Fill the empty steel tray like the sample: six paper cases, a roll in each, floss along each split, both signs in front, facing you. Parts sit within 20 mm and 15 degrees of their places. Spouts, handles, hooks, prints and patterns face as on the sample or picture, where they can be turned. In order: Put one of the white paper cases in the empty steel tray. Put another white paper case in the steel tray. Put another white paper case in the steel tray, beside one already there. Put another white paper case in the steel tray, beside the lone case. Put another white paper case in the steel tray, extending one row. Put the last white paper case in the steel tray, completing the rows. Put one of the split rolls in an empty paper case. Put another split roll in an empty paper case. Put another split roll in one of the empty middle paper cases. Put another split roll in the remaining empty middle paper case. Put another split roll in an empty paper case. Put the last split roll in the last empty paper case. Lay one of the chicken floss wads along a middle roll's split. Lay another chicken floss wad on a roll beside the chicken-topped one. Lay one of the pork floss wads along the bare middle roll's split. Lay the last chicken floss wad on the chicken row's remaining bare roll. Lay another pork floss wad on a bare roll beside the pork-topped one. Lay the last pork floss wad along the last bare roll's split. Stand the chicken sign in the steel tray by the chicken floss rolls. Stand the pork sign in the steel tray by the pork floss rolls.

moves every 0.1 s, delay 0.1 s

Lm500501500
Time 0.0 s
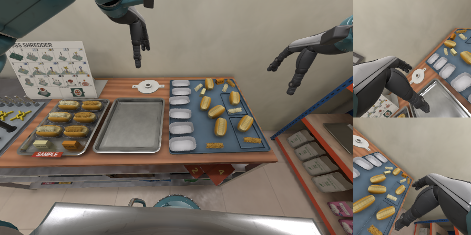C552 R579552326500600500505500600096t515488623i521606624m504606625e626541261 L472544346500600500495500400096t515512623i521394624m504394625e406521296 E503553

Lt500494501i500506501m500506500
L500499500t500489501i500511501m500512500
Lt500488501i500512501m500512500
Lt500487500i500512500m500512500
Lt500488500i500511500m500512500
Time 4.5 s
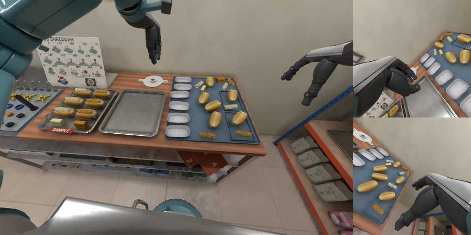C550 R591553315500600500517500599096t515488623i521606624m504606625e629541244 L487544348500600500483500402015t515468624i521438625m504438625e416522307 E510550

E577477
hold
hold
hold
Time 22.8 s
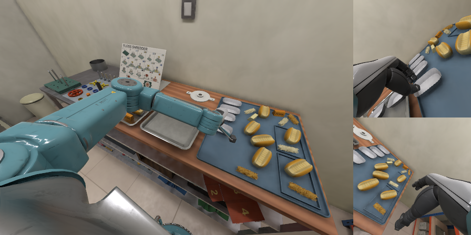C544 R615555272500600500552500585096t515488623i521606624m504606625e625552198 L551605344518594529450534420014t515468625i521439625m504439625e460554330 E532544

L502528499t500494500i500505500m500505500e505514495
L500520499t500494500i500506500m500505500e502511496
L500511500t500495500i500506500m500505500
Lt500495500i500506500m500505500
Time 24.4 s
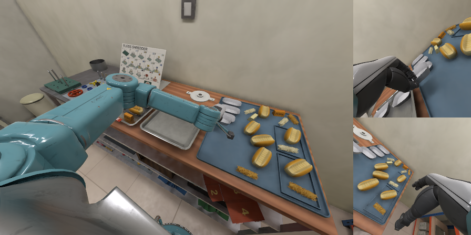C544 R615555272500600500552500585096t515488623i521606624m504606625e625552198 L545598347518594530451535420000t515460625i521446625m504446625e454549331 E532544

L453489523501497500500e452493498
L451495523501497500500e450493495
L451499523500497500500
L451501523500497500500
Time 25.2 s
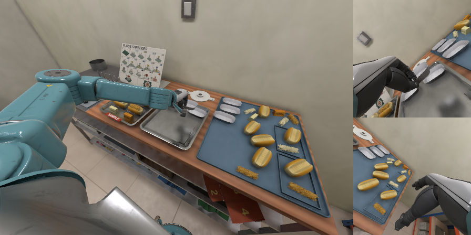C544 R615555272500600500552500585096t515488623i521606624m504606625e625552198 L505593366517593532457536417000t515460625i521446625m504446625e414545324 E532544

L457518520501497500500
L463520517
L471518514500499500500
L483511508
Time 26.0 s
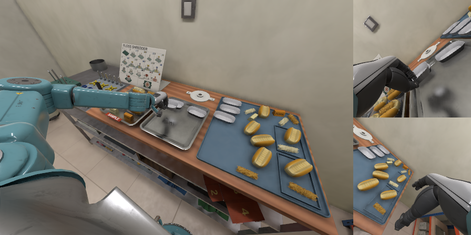C544 R615555272500600500552500585096t515488623i521606624m504606625e625552198 L483603376516593534461538416000t515460625i521446625m504446625e399545315 E532544

L501510500500498500500
L502520500500496500500
L501526500
L501526500500498500500
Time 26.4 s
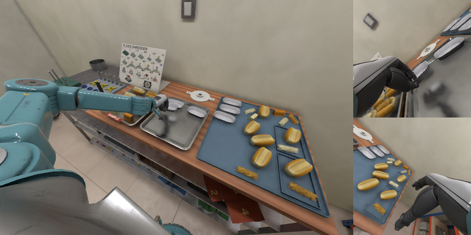C544 R615555272500600500552500585096t515488623i521606624m504606625e625552198 L483609376515593534464537415000t515460625i521446625m504446625e402548316 E532544

L500523499
L501517499t500497499i500502500
L500510500t500499500i500501500m500501500
L500504500t500501500i500500499m500499500
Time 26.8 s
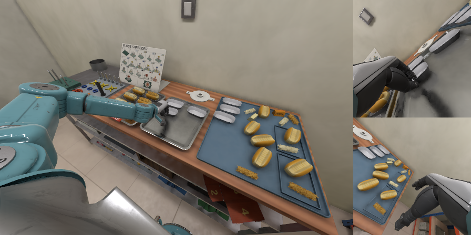C544 R615555272500600500552500585096t515488623i521606624m504606625e625552198 L483617376514593535465537414000t515460625i521446626m504446625e404551317 E532544

Lt500502500i500499499m500498500
Lt500502500i500498500m500497500
Lt500503500i500497500m500497500
Lt500505500i500495500m500495500
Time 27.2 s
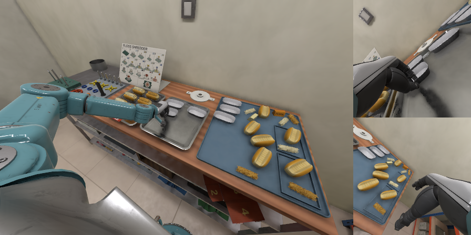C544 R615555272500600500552500585096t515488623i521606624m504606625e625552198 L483617376514593535465537414004t515462625i521444625m504443625e404551317 E532544

Lm500497500
hold
L500493500t500502500i500498500m500498500
L500480500
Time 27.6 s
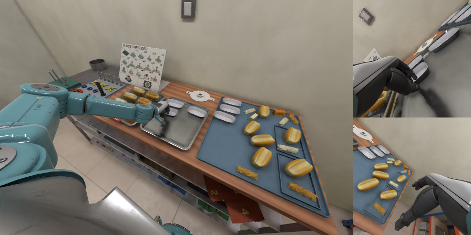C544 R615555272500600500552500585096t515488623i521606624m504606625e625552198 L483617376514593535464537414012t515467625i521440625m504440625e404551317 E532544

L506468499e497486500
L515461499500501500500
L528463497500502500500
L539471495500503500500
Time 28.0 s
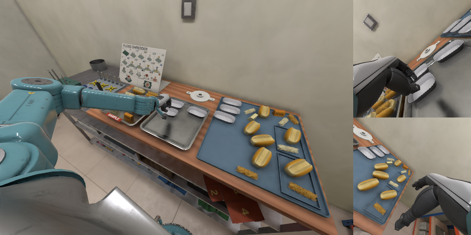C544 R615555272500600500552500585096t515488623i521606624m504606625e625552198 L488603376515593535464538415014t515468625i521439625m504438625e404547318 E532544

L546481494499503500500
L549491495499503501500e538499520
L551497494500503501500e543499519
L551499494500503500500e545501516
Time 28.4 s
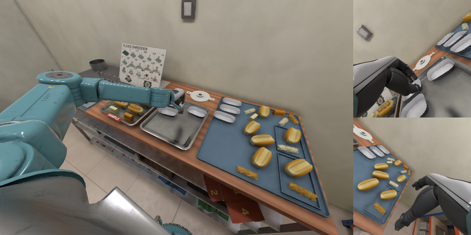C544 R615555272500600500552500585096t515488623i521606624m504606625e625552198 L507597373515593533460536416014t515468625i521439625m504438625e416546325 E532544

L551500494499503500500e545502513
L551500494499503500500e546503510
L552500494500503500500e546503507
L551500494500503500500e546501504
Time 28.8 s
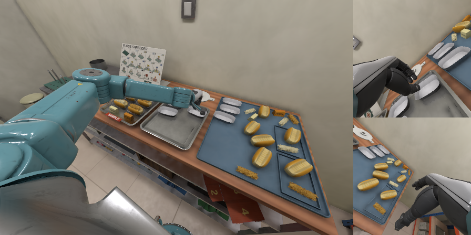C544 R615555272500600500552500585096t515488623i521606624m504606625e625552198 L531597370517594531456535418014t515468625i521439625m504438625e440547331 E532544

L550501494500504500500
L549504494500504500500
L544509494
L536513495500502500500
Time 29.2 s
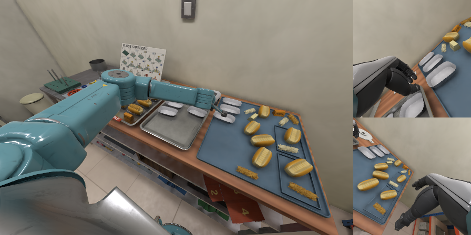C544 R615555272500600500552500585096t515488623i521606624m504606625e625552198 L552598368518594530452535420014t515468625i521439625m504438625e459549331 E532544

L524511497
L510506499
hold
hold
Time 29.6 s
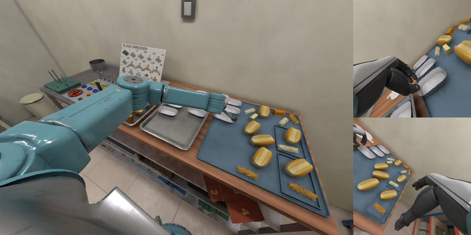C544 R615555272500600500552500585096t515488623i521606624m504606625e625552198 L558601367518594530451535420014t515468625i521439625m504438625e465551329 E532544

hold
L509506495499500500500e509500497
L516514491
L515524491
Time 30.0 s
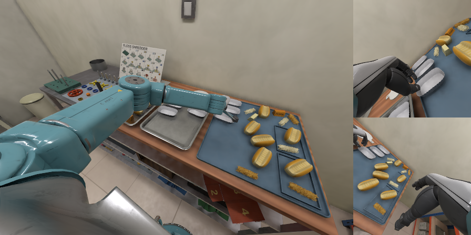C544 R615555272500600500552500585096t515488623i521606624m504606625e625552198 L562604365518594529451534420014t515468625i521439625m504438625e469552328 E532544

L508531495t500496500i500501500m501503500
L503529498t500494500i500504500m501505500
L501522499t500494500m500505500
L500512500t500494500i500504500m500505500
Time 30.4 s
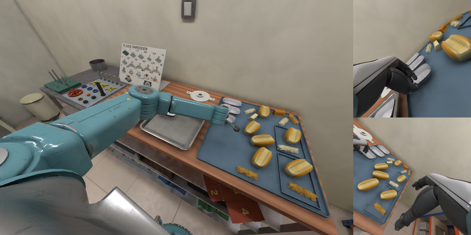C544 R615555272500600500552500585096t515488623i521606624m504606625e625552198 L564616364518594529451534420006t515463625i521442625m504442625e472559325 E532544

Lt500494500i500504500m500505500
Li500504500m500505500
Lt500498499i500504500m500500499
Lt500497499i500501500m500501499
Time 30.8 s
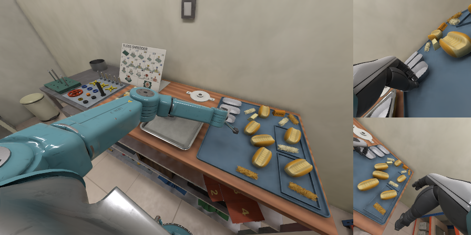C544 R615555272500600500552500585096t515488623i521606624m504606625e625552198 L564617364518594529451534420000t515460625i521445625m504446626e472560325 E532544

Lt501494498i500501499m500502499
hold
L500493500e499493502
L499480500i499502499e497486505
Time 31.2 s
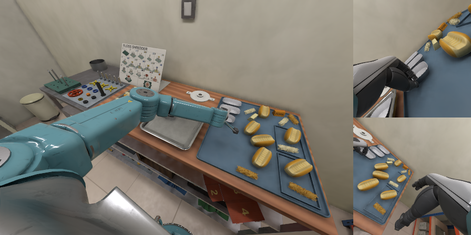C544 R615555272500600500552500585096t515488623i521606624m504606625e625552198 L564616364518594529451534420000t515459625i522445625m504445626e472559325 E532544

L495467500e491480508
L488459499e482477510
L478458498500501500500e472477511
L467464497e463479511
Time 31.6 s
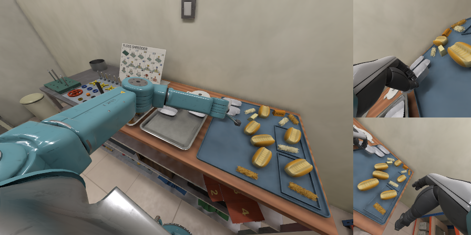C544 R615555272500600500552500585096t515488623i521606624m504606625e625552198 L559600363518594529450534420000t515459625i521444625m504446626e465550329 E532544

L458474495501501499500e455484509
L453485495e451490506
L450496495501501500500
L449505495
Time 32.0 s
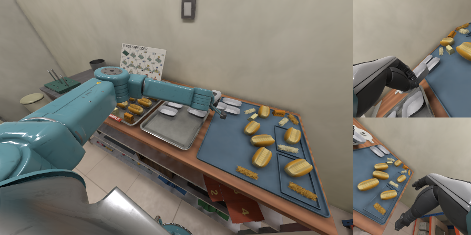C544 R615555272500600500552500585096t515488623i521606624m504606625e625552198 L543592362520593530450536421000t515459625i521444625m504446626e450545332 E532544

L450513494500501500500
L453518495
L459521495500501500500t499496498i500503499e460506490
L467520496501501500500e468505490
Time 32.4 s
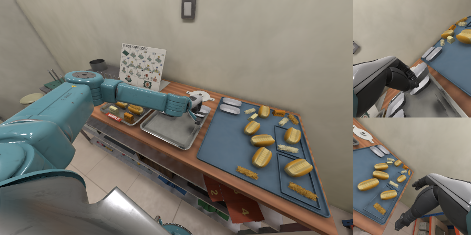C544 R615555272500600500552500585096t515488623i521606624m504606625e625552198 L522598359520593531449537422000t515459625i521444625m504446626e430548329 E532544

L478515497e480503493
L490507499
hold
hold
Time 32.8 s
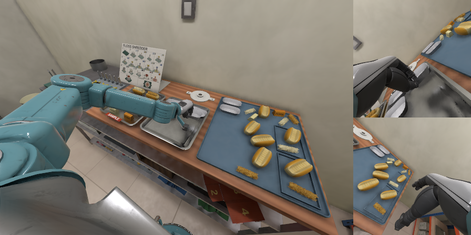C544 R615555272500600500552500585096t515488623i521606624m504606625e625552198 L514603358521593531448538423000t515459624i521445625m504446626e420549326 E532544

hold
L500509501500505500500
L500518501500509500500
L499525501500507500500
L500527500
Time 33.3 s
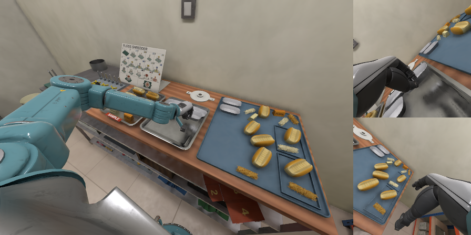C544 R615555272500600500552500585096t515488623i521606624m504606625e625552198 L515606359523593530443538427000t515459624i521445625m504446626e419550326 E532544

L501524500500501499500
L500517500500501500500t500497499
L500509500t500499500i500501500m500501500
L500504500t500501500i500499500m500499500
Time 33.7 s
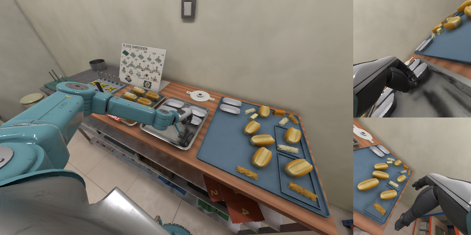C544 R615555272500600500552500585096t515488623i521606624m504606625e625552198 L515616358524593529441538428000t515459624i521445625m504446626e420555325 E532544

Lt500501500i500498500m500498500
Lt500502500i500497500m500497500
Lt500502500i500497500m500497500
L500500500t500506500i500495500m500495500
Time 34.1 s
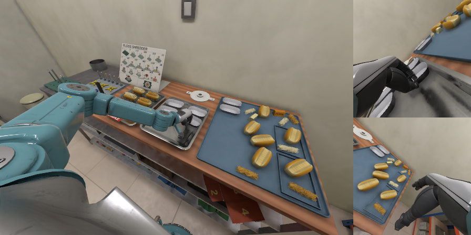C544 R615555272500600500552500585096t515488623i521606624m504606625e625552198 L515617359524593529441538428003t514461624i521443625m504444626e420556325 E532544

Li500497500
hold
L500496500t501503500m500498500
L500484500
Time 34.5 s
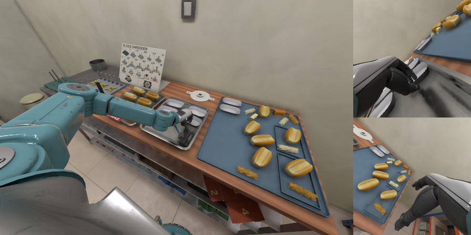C544 R615555272500600500552500585096t515488623i521606624m504606625e625552198 L515617358524593529441537428013t514467624i521439625m504439626e420555325 E532544

L497471503500499500500e494483501
L491462510499497500500e489477499
L485461518499495500500e486478497
L477469527500492500500e485482495
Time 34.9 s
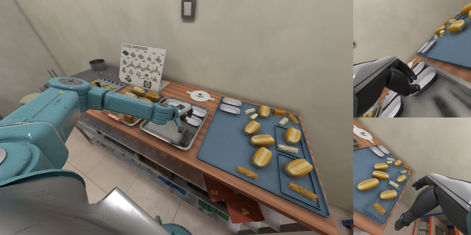C544 R615555272500600500552500585096t515488623i521606624m504606625e625552198 L513607360523593529442537427015t515468624i521439625m504438626e417550325 E532544

L471479533500490500500
L468488538499489500500
L467496539499489501500
L467499539499489501500
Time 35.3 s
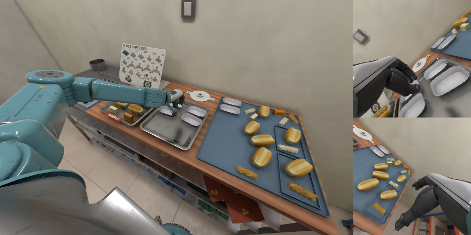C544 R615555272500600500552500585096t515488623i521606624m504606625e625552198 L500597376518593531454536419015t515468624i521439625m504438626e410544322 E532544

L467500539500488500500
L467500539500488500500
L467500539500489501500e500496500
L467500539499489501500e503495502
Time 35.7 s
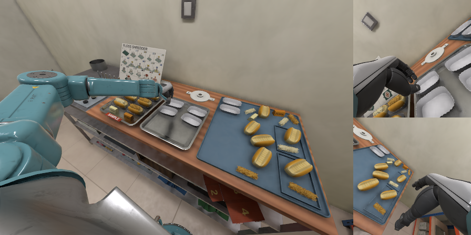C544 R615555272500600500552500585096t515488623i521606624m504606625e625552198 L487597390513594533467535413015t515468624i521439625m504438626e408544321 E532544

L469499537499489500500
L474500531500491500500
L480500523500493500500
L489500512
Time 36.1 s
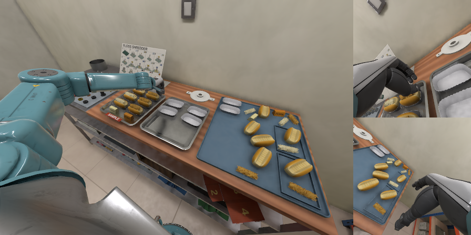C544 R615555272500600500552500585096t515488623i521606624m504606625e625552198 L474597405508594533480534408015t515468624i521439625m504438626e410543322 E532544

hold
hold
hold
B501495496
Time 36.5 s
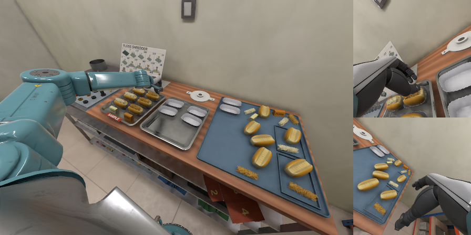C544 R615555272500600500552500585096t515488623i521606624m504606625e625552198 L472597408507594533482534408015t515468624i521439625m504438626e410543322 E532544

B504484487
B507470476
B509458466
B510449459
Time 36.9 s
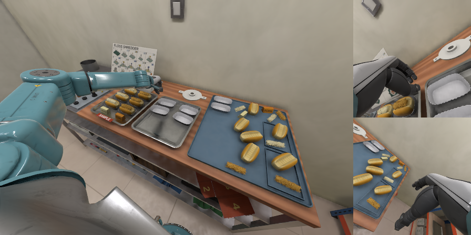C544 R615555272500600500552500585096t515488623i521606624m504606625e623552200 L472597408507594533482534408015t515468624i521439625m504438626e407543322 E532544

B511443455
B512442453
B511444455
B509451461
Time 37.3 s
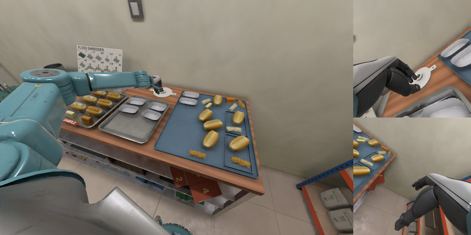C544 R615555272500600500552500585096t515488623i521606624m504606625e624552198 L471597408507594533482534408015t515468624i521439625m504438626e410543322 E532544

B508461469
B506474478
B503488489
hold
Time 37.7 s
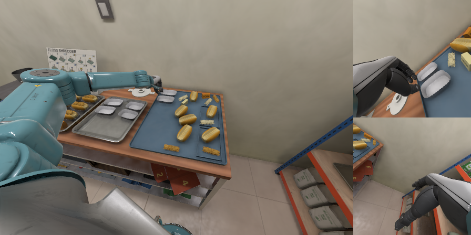C544 R614556272500600500552500586096t515488623i521606624m504606625e623552199 L471596408506594533482534408015t515468624i521439625m504438626e408543322 E532544

hold
hold
hold
L501500500
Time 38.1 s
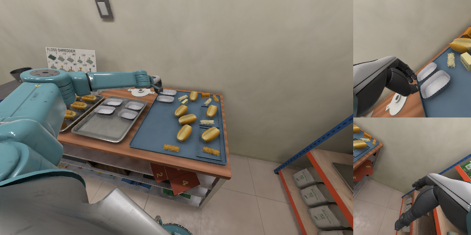C544 R615555272500600500552500585096t515488623i521606624m504606625e625552198 L471597408507594533482534408015t515468624i521439625m504438626e410543322 E532544

hold
hold
hold
L501509500
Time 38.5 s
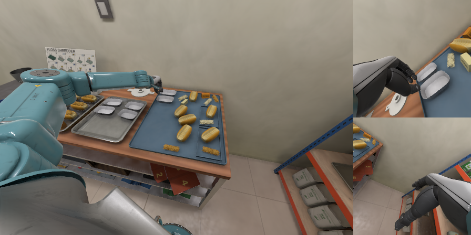C544 R615555272500600500552500585096t515488623i521606624m504606625e625552198 L472597408507594533483534408015t515468624i521439625m504438626e410543322 E532544

L502518500
L501515499
L501505500
hold
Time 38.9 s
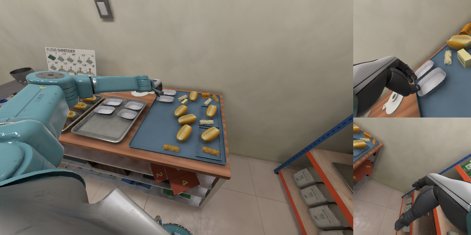C544 R615555272500600500552500585096t515488623i521606624m504606625e625552198 L472602408507594533482534408015t515468624i521439625m504438626e411545323 E532544

hold
hold
L509507498500500501500
L517515496
L516525497
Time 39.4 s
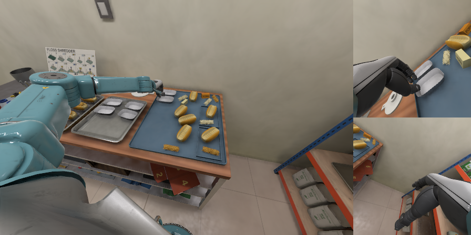C544 R615555272500600500552500585096t515488623i521606624m504606625e625552198 L475604408506594533482534408015t515468624i521439625m504438626e412546323 E532544

L509530498501499500500t500497500i500502501m500504500
L503528499t500494500i500504501m500506500
L500522500i500505500m500506500
L500513500t500495500i500507500m500506500
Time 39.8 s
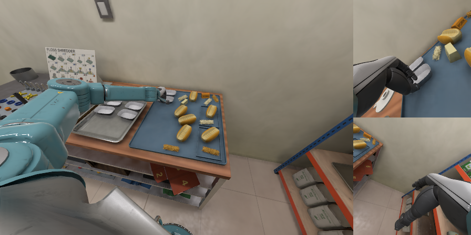C544 R615555272500600500552500585096t515488623i521606624m504606625e625552198 L478616407506594534483535408006t515464625i521442626m504443626e418552325 E532544

Lt500495500i500507500m500506500
Lt500495500
Lt500498499i500504499m500501499
L500500500t500496498i500504498m500501498
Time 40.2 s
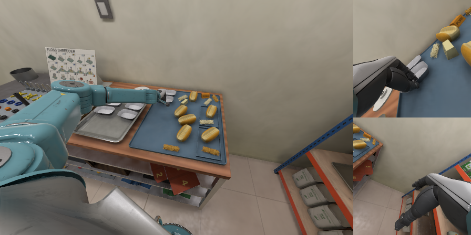C544 R615555272500600500552500585096t515488623i521606624m504606625e625552198 L478617407506594534483535408000t515461625i521447626m504447626e418553325 E532544

hold
Lt500495498
L500491500t500496499
L500476500e493485499
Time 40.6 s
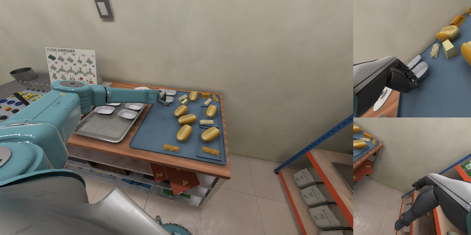C544 R615555272500600500552500585096t515488623i521606624m504606625e625552198 L478617407506594534483535408000t515461624i521447626m504447625e418553325 E532544

L494463497e485479496
L484456492500501500500e475478490
L471458486
L461465480500502500500
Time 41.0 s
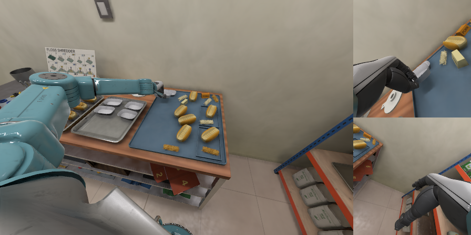C544 R615555272500600500552500585096t515488623i521606624m504606625e625552198 L473601405506594534482535408000t515461624i521447626m504447625e412546323 E532544

L455477477
L451487475500502500500
L449494475500502500500
L448499474500502500500
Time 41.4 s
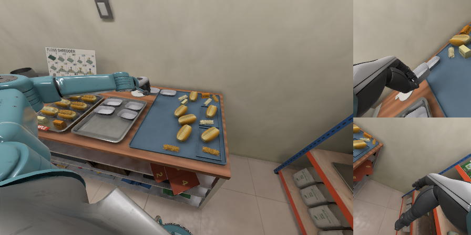C544 R615556272500600500552500585096t515488623i521606624m504606625e625552198 L451592394507594535480535409000t515461624i521447626m504447625e390542306 E532544

L449501474500502500500
L449501474500502500500e471498454
L449500474500502499500e476499453
L449500474500503499500e480495453
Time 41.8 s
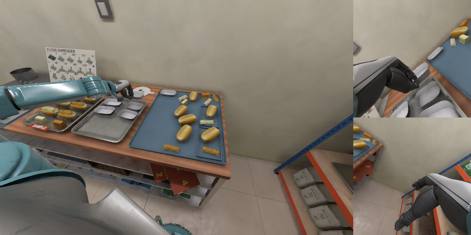C544 R615555272500600500552500585096t515488623i521606624m504606625e625552198 L433592384508593535477536409000t515461624i521447626m504447625e380540291 E532544

L448501474e485488456
L448501474500502500500e490480462
L454502477500502500500
L464503482
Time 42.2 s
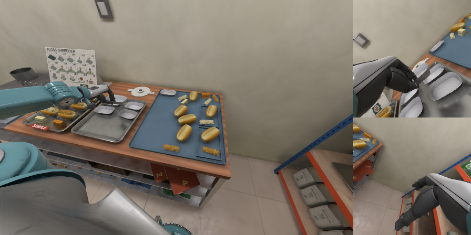C544 R615555272500600500552500585096t515488623i521606624m504606625e625552198 L411592373510593535475536410000t515461624i521447626m504447625e373536273 E532544

L471505485500501500500
L473506487
L467510485500501500500
L460516480500502500500
